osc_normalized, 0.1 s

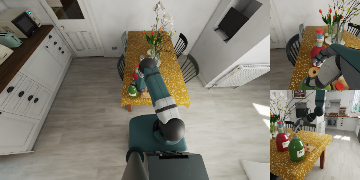R 606 188 270, 29 59 -75, 90 -43 1, 47, tips 15 16 124, 21 78 126, 4 78 125. Camera 7 171 1149, 50 -1 -87, -3 -100 0

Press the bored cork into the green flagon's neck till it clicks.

[-0.017, 0.012, -0.008, -0.002, 0.001, 0.008, 0.03, 0.000, 0.000, 0.000, 0.000, 0.000, 0.000, 0.000, 0.000, 0.000]
